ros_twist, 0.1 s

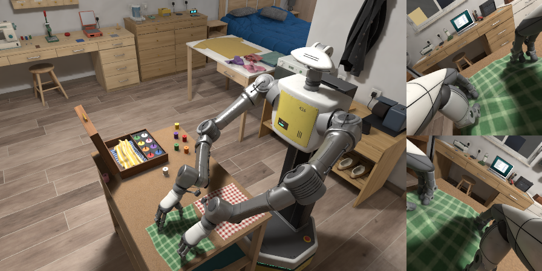R 772 -41 16, 3 10 -99, 100 5 3, 95, tips 9 -6 133, 25 112 135, 6 99 135, -11 81 131. L 764 111 15, 4 -10 -99, -100 -7 -3, 21, tips 18 -45 128, 24 -77 135, 7 -87 134, -11 -96 131. Base. Camera 1079 657 1054, -45 -67 -59, -84 54 2

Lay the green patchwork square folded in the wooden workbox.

right_twist: {linear: {x: 0.000, y: 0.000, z: 0.000}, angular: {x: 0.00, y: 0.00, z: 0.00}}
right_gripper: {position: 0.091}
right_thumb: {thumb_x: 0.000, thumb_y: 0.000, thumb_z: 0.000}
right_index: {index_x: 0.000, index_y: 0.000, index_z: 0.000}
right_middle: {middle_x: 0.000, middle_y: 0.000, middle_z: 0.000}
right_ring: {ring_x: 0.000, ring_y: -0.014, ring_z: 0.000}
left_twist: {linear: {x: 0.000, y: -0.005, z: -0.007}, angular: {x: 0.00, y: 0.00, z: 0.00}}
left_gripper: {position: 0.000}
left_thumb: {thumb_x: 0.001, thumb_y: -0.012, thumb_z: -0.002}
left_index: {index_x: -0.002, index_y: 0.013, index_z: 0.000}
left_middle: {middle_x: 0.002, middle_y: 0.033, middle_z: -0.002}
left_ring: {ring_x: 0.000, ring_y: 0.032, ring_z: 0.000}
cmd_vel: {linear: {x: 0.000, y: 0.000}, angular: {z: 0.00}}
